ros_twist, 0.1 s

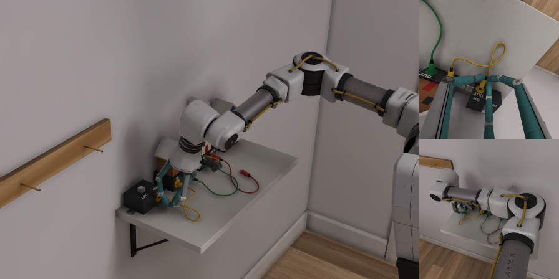R 657 110 26, 29 0 -96, 13 99 4, 4, tips 0 -18 198, 3 -2 199, -4 2 201. Base. Camera -213 1381 1095, 44 -75 -49, -85 -53 3

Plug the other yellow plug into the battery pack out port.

twist: {linear: {x: 0.022, y: -0.001, z: -0.001}, angular: {x: 0.00, y: 0.00, z: 0.00}}
gripper: {position: 0.009}
thumb: {thumb_x: 0.000, thumb_y: 0.000, thumb_z: 0.000}
index: {index_x: 0.000, index_y: 0.000, index_z: 0.000}
middle: {middle_x: 0.000, middle_y: 0.000, middle_z: 0.000}
cmd_vel: {linear: {x: 0.000, y: 0.000}, angular: {z: 0.00}}
